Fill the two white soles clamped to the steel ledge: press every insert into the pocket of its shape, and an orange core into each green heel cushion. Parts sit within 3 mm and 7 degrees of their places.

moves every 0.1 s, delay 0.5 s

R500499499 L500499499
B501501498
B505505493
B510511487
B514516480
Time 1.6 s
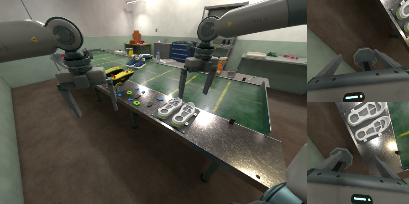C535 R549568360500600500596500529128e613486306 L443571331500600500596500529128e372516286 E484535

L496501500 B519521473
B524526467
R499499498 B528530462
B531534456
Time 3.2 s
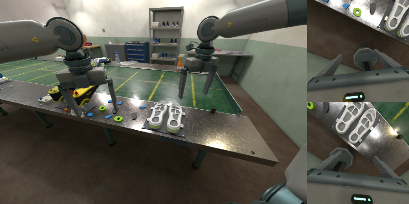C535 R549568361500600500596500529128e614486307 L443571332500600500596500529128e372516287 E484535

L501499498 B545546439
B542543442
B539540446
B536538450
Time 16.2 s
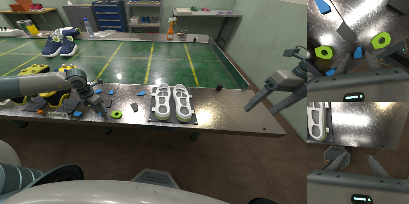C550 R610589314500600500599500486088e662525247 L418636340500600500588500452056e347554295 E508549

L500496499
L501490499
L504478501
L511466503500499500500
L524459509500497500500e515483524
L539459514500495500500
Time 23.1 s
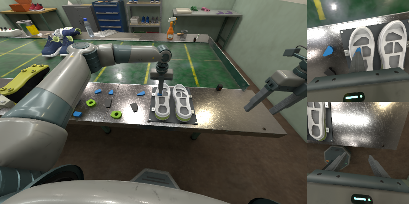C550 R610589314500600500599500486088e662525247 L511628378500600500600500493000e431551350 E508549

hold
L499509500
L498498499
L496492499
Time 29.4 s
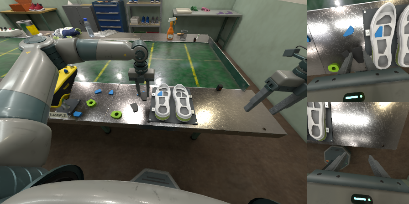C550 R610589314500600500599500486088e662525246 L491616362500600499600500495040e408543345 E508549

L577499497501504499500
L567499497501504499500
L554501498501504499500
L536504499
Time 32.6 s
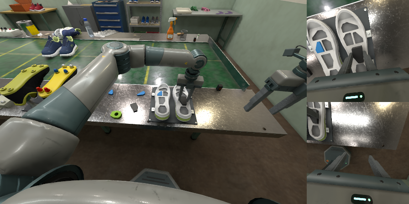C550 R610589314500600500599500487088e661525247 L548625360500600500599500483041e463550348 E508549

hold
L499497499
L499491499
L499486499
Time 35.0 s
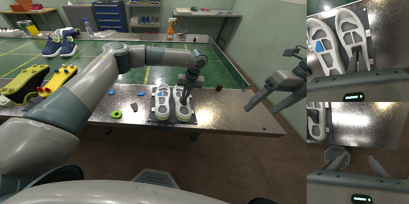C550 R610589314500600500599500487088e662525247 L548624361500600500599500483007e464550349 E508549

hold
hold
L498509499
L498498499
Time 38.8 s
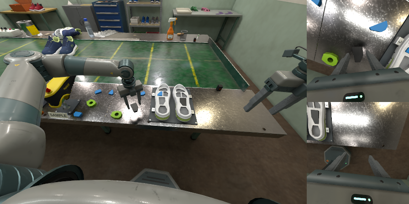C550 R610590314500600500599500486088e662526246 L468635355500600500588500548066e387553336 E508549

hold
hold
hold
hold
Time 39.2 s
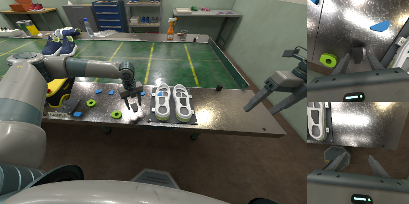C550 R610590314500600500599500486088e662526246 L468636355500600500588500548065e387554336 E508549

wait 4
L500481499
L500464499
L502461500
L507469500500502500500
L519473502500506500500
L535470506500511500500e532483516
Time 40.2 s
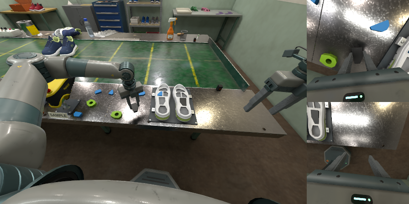C550 R610590314500600500599500486088e662526246 L468635355500600500588500548041e387553336 E508549

L553474508500516500500e551483523
L567481510500520500500e564488526
L576490511500522499500e574496526
L578495511500523499500e575499522
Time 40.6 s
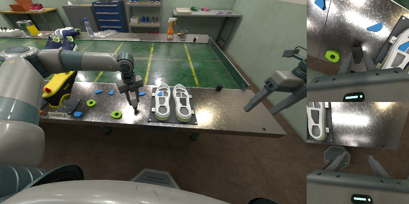C550 R610590314500600500599500486088e662526247 L471624356500600500589500546041e388548337 E508549

L570499510501521499500
L557502508501517499500
L538505505501512499500
L522507503
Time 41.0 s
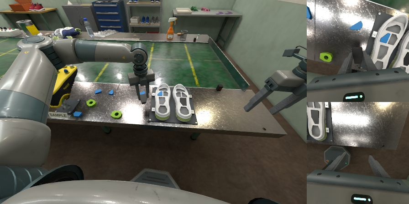C550 R610589314500600500599500486088e662525246 L491616359499600499596501526041e407542345 E508549

L509506501
hold
hold
L500500499500501500500
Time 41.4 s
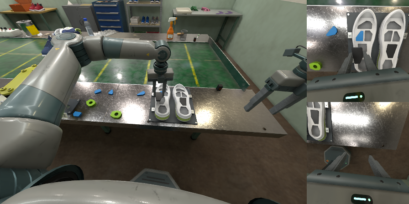C550 R610589314500600500599500486088e661525246 L511617362500600500600501506041e427543349 E508549

hold
hold
hold
L498503499
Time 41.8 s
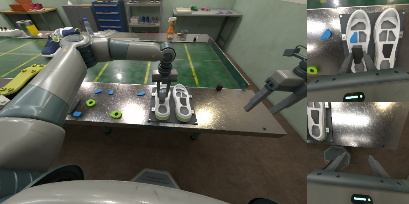C550 R610589314500600500599500487088e662525246 L514619363500600500600500503041e430544350 E508549

L498508500
L499512500
L499513500
L499511499
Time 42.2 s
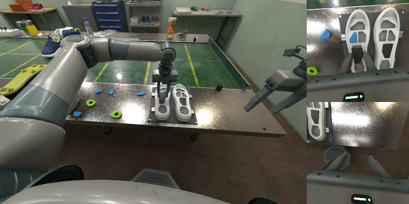C550 R610589314500600500599500486088e662525246 L514619363500600500600500502041e430544350 E508549

L499509499
L499508499
L499508499
L499506499
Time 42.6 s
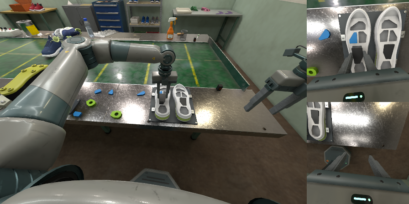C550 R610589314500600500599500486088e662525246 L514622363500600500600500502041e430546350 E508549

hold
hold
hold
L499503499500500500510
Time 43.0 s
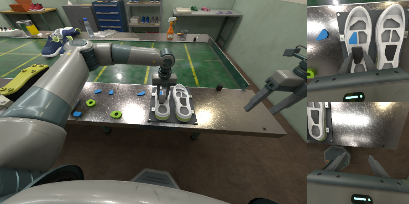C550 R610589314500600500599500487088e662525246 L514625363500600500600500502041e430548350 E508549

L499503499500500500507
hold
hold
L499495499
L499487499
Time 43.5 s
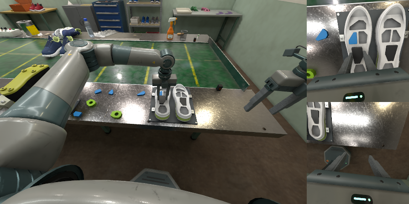C550 R610589314500600500599500486088e662525247 L514625363500600500600500502041e430549350 E508549

L498485498
L498488497
L497494496
hold
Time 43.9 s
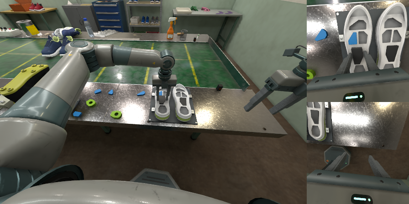C550 R610589314500600500599500487088e662525246 L514626363500600500600500502048e430549350 E508549

hold
hold
L499499499500500500461
hold
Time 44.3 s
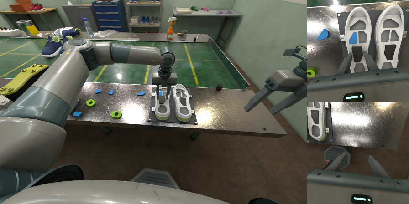C550 R610589314500600500599500487088e662525246 L514623363500600500600500502048e430547350 E508549

hold
hold
L499501499
L499505499
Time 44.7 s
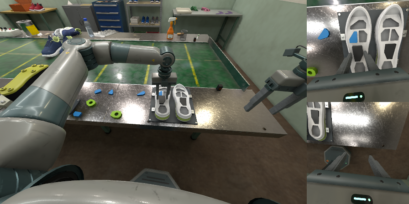C550 R610589314500600500599500486088e662525246 L513623362500600500600500502045e429547350 E508549

L499510499
L499512499
L499514499
L499519499
L499524499
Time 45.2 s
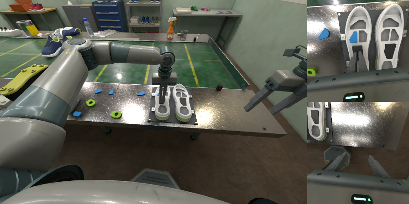C550 R610589314500600500599500486088e662525246 L513623362500600500600500502007e430547350 E508549

L498529499
L498531499
hold
hold
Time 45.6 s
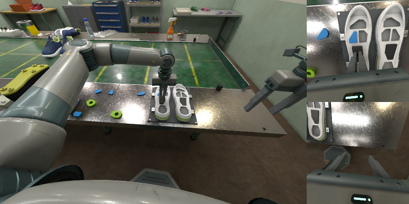C550 R610589314500600500599500487088e662525247 L514624363500600500600500502007e430548351 E508549

hold
L498510499
L498499499
L496492498500499500500
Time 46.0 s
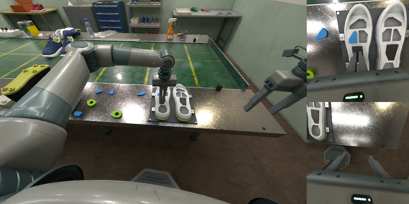C550 R610589315500600500599500486088e662525248 L514627363500600500600500502007e431550351 E508549

L491487496500496499500
L479478492500489499500
L464473486500480499536e466482494
L446477481500471500500e448481489
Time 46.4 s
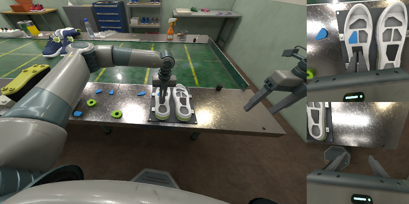C550 R610589315500600500599500486088e662525248 L514627363500600500600500502007e430550351 E508549

L433486478500463500540
L423495475500457500535
L419498474499454500500
L417499472499453500500
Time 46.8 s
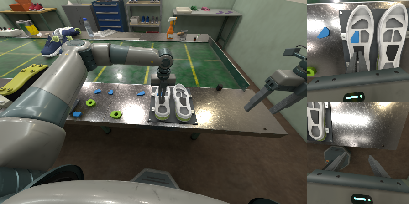C550 R610589314500600500599500487088e661525246 L510622361500600500600500510007e423546349 E508549

L417500472499453501500
L418501472499454501500e426500454
L421504473499456501500
L430511476499461500500
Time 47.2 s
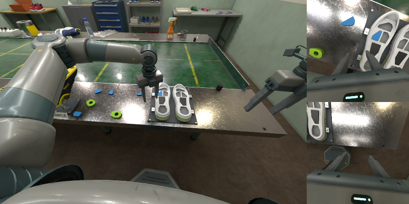C550 R610589314500600500599500487088e662525246 L488618354501600501587499550075e400543342 E508549

L442519480499468500500
L460520486499478501500
L477517492500487501500
L490510496500494501500
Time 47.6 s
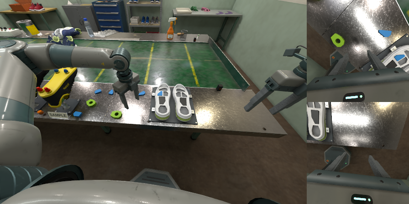C550 R610589314500600500599500486088e662525246 L462618345501600501549499587075e375543327 E508549

hold
hold
hold
hold
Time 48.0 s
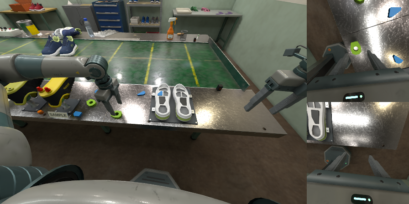C550 R610589314500600500599500487088e662525247 L444623339501600500517500599075e362547316 E508549

L499505499
L500512499
L500519499
L500522499
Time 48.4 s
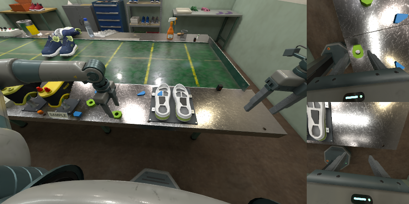C550 R610589314500600500599500487088e662525247 L442625339500600500513500599075e361548315 E508549

L499519499
L499514499
hold
L500503499
hold
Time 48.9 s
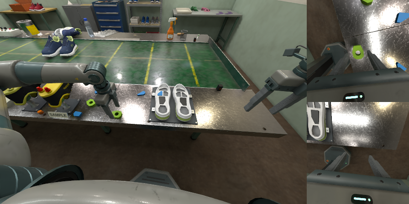C550 R610589314500600500599500487088e662525247 L442630339500600500513500599075e361551315 E508549

L500500499500500500464
hold
hold
hold
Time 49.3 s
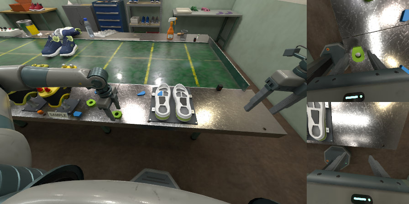C550 R610589314500600500599500486088e662525247 L442634339500600500513500599075e362553315 E508549

hold
hold
Re499499503 L500483499e500489500
L500468499
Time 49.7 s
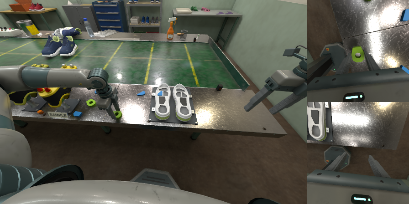C550 R610589314500600500599500486088e662525247 L442634339500600500513500599050e362553316 E508549

L502465500500501500500
L507472499500504500500
L519472500500512500500
L534468501500521500500
L551467502500531500500e543478538
L565472502500539500500e558479546
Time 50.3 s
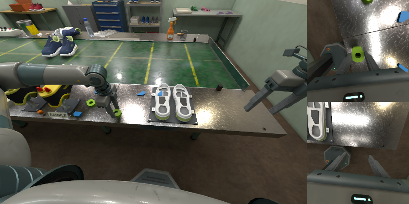C550 R610589314500600500599500487088e662525247 L443626339500600500514500599050e361549315 E508549

L575481502500545500500e571486550
L580490503500548500500e575492548
L581496503500549499500e580498543
L581499502500549499500e581501537
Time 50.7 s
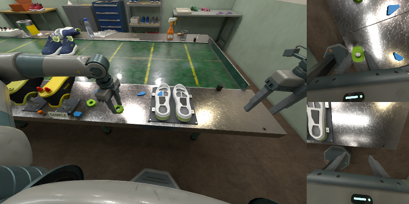C550 R610589314500600500599500487088e662525247 L452618339500600500533500594050e369544322 E508549

L580499502500549499500e580500530
L577500502500547499500
L568500502500542499500
L555501501501534499500
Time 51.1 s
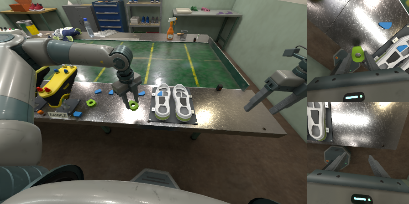C550 R610589314500600500599500486088e662525247 L477613341499600500577501564050e393539339 E508549

L537505501501523499500
L521507500501514499500
L509506500
L502503500500503499500
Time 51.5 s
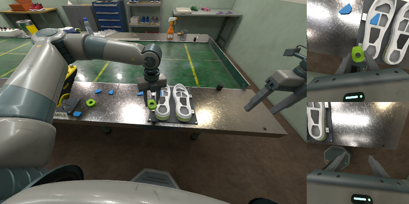C550 R610589314500600500599500486088e662525246 L503612342499600499599501515050e419539348 E508549

hold
L499500499
hold
hold
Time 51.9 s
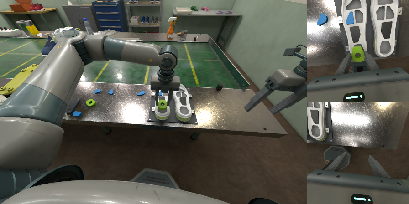C550 R610589314500600500599500487088e661525247 L513614342499600500600501494050e429541349 E508549

L499504499
L499508499
L499512499
L499513499
L499511499
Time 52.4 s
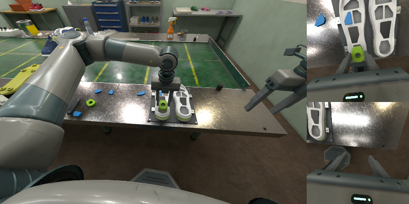C550 R610589314500600500599500487088e662525246 L513615343500600500600500493050e429541349 E508549

L499509499
L499508499
L499508499
L498506499
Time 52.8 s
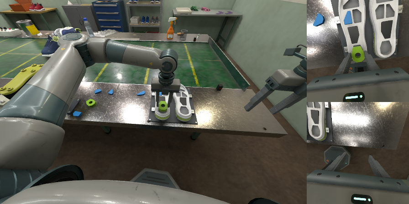C550 R610589314500600500599500486088e662525246 L513619343500600500600500493050e429544350 E508549

hold
L499502499
hold
hold
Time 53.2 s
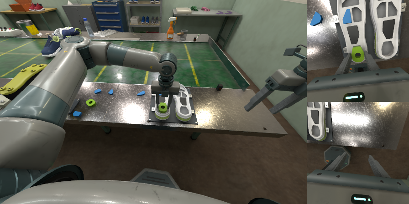C550 R610589314500600500599500487088e662525247 L513622343500600500600500493050e429546350 E508549

L499502499500500500510
L499502499500500500507
hold
hold
L498495499
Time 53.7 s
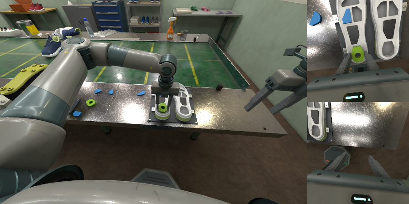C550 R610589314500600500599500486088e662525247 L513622343500600500600500493050e429546350 E508549

L498488499
L499486498
L499490497
L499495496
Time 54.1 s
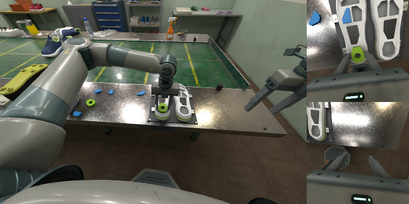C550 R610589314500600500599500487088e662525246 L513623343500600500600500493057e429547350 E508549

hold
hold
hold
L499499499500500500470
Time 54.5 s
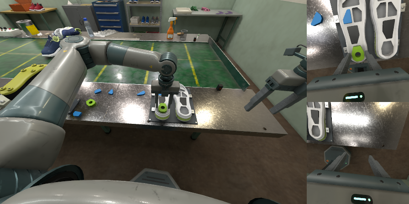C550 R610589314500600500599500487088e662525247 L513619342500600500600500493057e429545350 E508549

hold
hold
hold
L499501499
L499505499
